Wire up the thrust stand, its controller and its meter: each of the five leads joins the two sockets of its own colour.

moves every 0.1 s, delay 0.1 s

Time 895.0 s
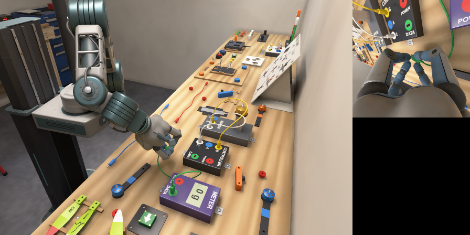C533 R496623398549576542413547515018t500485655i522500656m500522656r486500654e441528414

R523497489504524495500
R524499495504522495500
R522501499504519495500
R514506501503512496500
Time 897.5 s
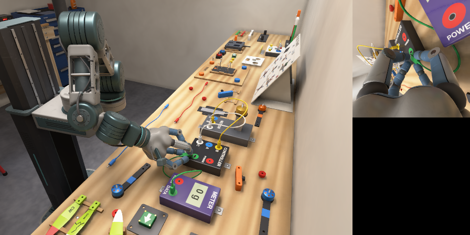C533 R507626394576558529437558552018t500484654i522500657m500522657r487500653e439534405

Rr501500499
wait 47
R500496500
R500492500
R500489500497499499500
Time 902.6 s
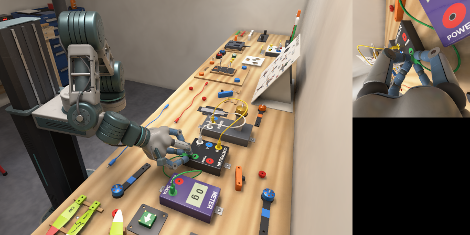C533 R507626394576558529437558552017t500486653i522500657m500522657r489500651e439534406

R500487500493496499500
R500488501483491498500
R500491501473487496500
R501493501468483496500
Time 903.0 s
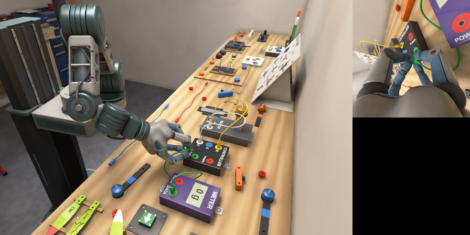C533 R507620394576561525435568534017t500486653i522500657m500522657r489500651e439529414

R501495501465481497500e505491531
R501495501464479498500e505491533
R501494502464478499500
R501495501465478501500
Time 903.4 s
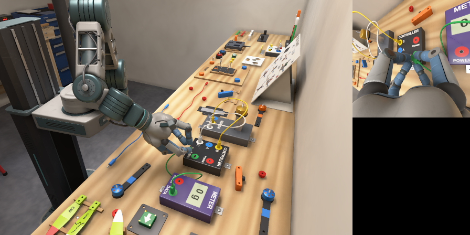C533 R507618394573567514435575483017t500486653i522500657m500522657r489500651e441526424

R503496501465478502500
R504498503465477503500
R504499503466476504500
R504500502467476506500
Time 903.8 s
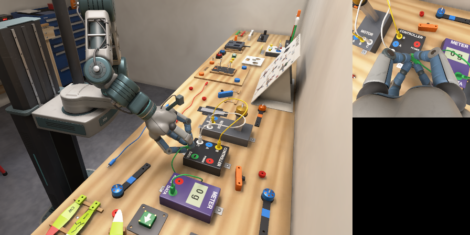C533 R508617395569572501449549429017t500486653i522500657m500522657r489500651e442522437

R505501503467476508500
R505501504468475509500
R505502503469474510500
R504502502470474511500
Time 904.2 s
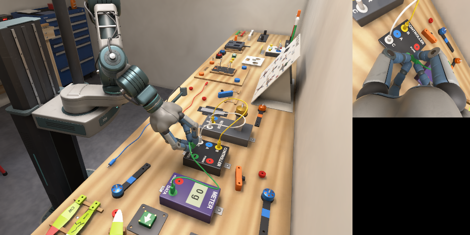C533 R510618396562578487484496401017t500486653i522500657m500522657r489500651e444520449

R504502503471476511500
R503505502478481509500
R502508501486487507500
R501509500493494504500
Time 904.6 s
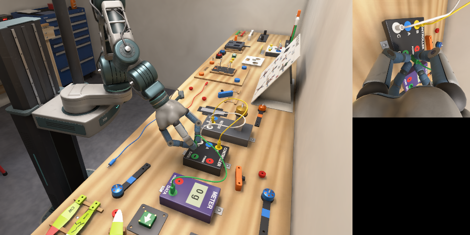C533 R511619396557579478516462409017t500486653i522500657m500522657r489500651e445520454

R500507501
hold
R500501500500500500500
hold
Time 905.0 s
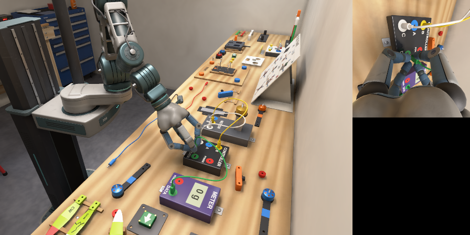C533 R511622396555580476523457412017t500486653i522500657m500522657r489500651e446520454

hold
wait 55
R500502500499500500500
R501504500497499501500
R501505500496499502500
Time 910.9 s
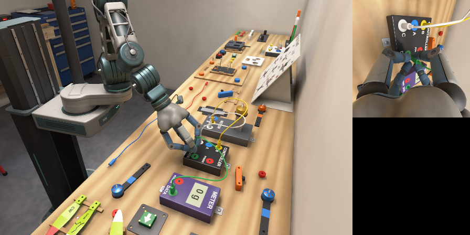C533 R512623396555580475523457413017t500486653i522500657m500522657r489500651e447520454

R500506500496500502500
R500506500497500501500
R500505500
R500504500
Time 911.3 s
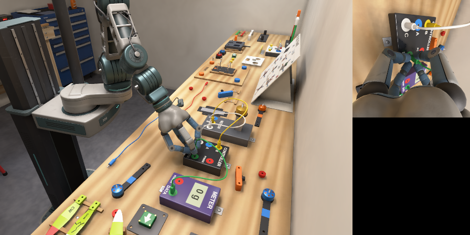C533 R512625396553579471525453415017t500486653i522500657m500522657r489500651e448521453

R500503500
R500503500
R500503500
hold
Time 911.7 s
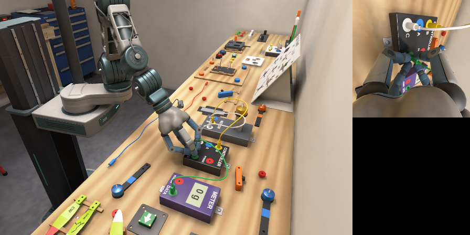C533 R512626396554579471524452416017t500486653i522500657m500522657r489500651e448521453

R500502500500500501500
hold
hold
hold
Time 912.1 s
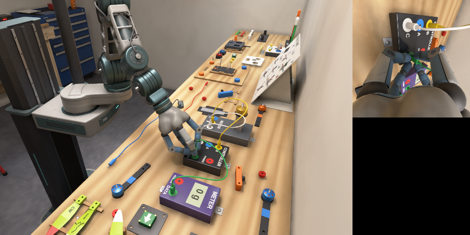C533 R512626396553579471525452416017t500486653i522500657m500522657r489500651e448521453

hold
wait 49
R499502500501500503500t500503499i483500492m500483492r504500498
R499501500503500506500t500512492i469500480m500469480r518500488
R500501500505500509500t500521485i457500466m500456466r530500475
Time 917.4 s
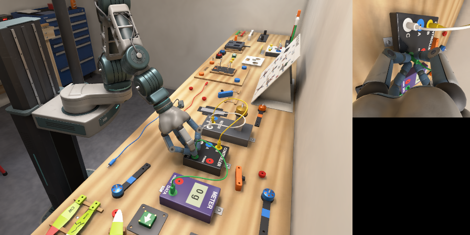C533 R512626396551581471526453415016t500487653i521500657m500521657r490500651e449521453

R500500499505500512500t500518488i459500469m500459469r525500480
R500499499505500513500t500511493i466500477m500466477r516500488
R499499500505501512500t500505497i473500484m500474484r507500495
R499500500504501508500t500499500i481500490m500482490r499500499
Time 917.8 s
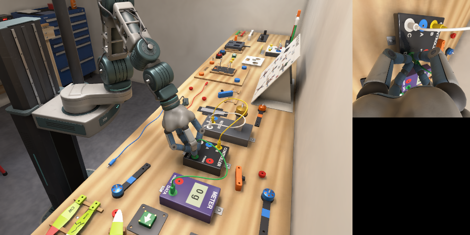C533 R512625396538590478533464413012t500489651i521500656m500520656r495500648e451521453

R498501500503500504500t500494503i490500496m500490496r491500504
R498501500501500502500t500489505i498500499m500498499r485500507
hold
R499502500t500506497i479500490m500480490r507500496
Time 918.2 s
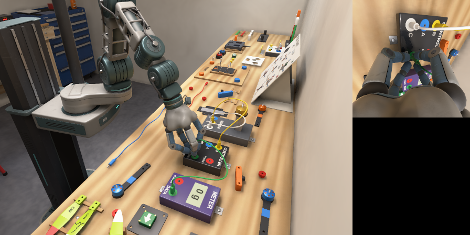C533 R511625396533592480534468412022t500481655i523500657m500522657r485500653e452522453

R500503500t500522487i463500475m500463475r529500479
R499505500t500528481i455500465m500456465r538500469
R499507500t500518487m500457466r527500477
R499508500t500511492i462500473m500463474r517500487
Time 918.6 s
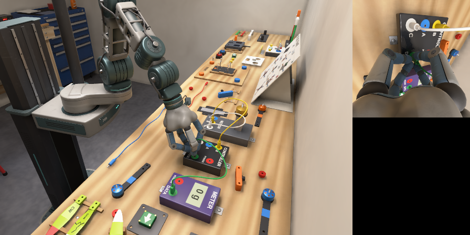C533 R511626396534592479534468412011t500490650i521500656m500519655r495500647e452522452

R499510500t500506497i469500481m500471482r509500494
R499511500t500501500i476500487m500478488r502500499
R499512500t500495503i485500493m500486494r494500503
R499513500t500490504i494500497m500495498r487500506
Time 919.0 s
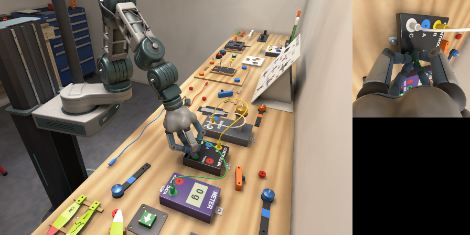C533 R512627396534592479534467412013t500488651i521500656m500520656r494500648e453522452

R499511500t500489505i498500499m500499500r484500507
Rt500495503i489500496m500490496r495500503
R499508500t500507496i471500484m500472484r518500489
Rt500518488i457500468m500458468r533500475
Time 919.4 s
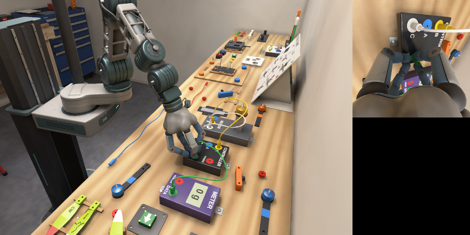C533 R511628396534592479534467412017t500486652i522500656m500521656r484500652e453522451

R499508500t500519487i456500466m500456466r532500474
Rm500458467r524500480
Rt500516490r523500482
hold
Rt500515491i459500470m500460470r521500484
R498506501t500511494i465500477m500466477r515500490
R498504501t500506498i472500484m500473484r508500495
R498502501t500500501i480500490m500481490r501500499
